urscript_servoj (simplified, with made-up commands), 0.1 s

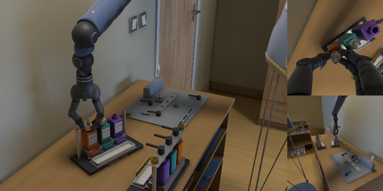R joints 94 18 -122 80 -60 9 -28, 862 -86 161, 0 0 -100, -100 -2 0, 23, tips 0 -24 178, 15 21 179, -15 23 179. Torso joints 880. Base. Camera 705 1090 841, -5 -90 -43, -100 5 1
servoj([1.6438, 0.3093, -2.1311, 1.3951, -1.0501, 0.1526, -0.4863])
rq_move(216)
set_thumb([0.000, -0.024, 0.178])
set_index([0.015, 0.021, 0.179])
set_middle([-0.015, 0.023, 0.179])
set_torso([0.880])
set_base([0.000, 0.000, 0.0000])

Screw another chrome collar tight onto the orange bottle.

servoj([1.6108, 0.3239, -2.0724, 1.3850, -1.0987, 0.1183, -0.1952])
rq_move(241)
set_thumb([0.000, -0.018, 0.175])
set_index([0.015, 0.017, 0.177])
set_middle([-0.015, 0.018, 0.177])
set_torso([0.882])
set_base([0.000, 0.000, -0.0001])
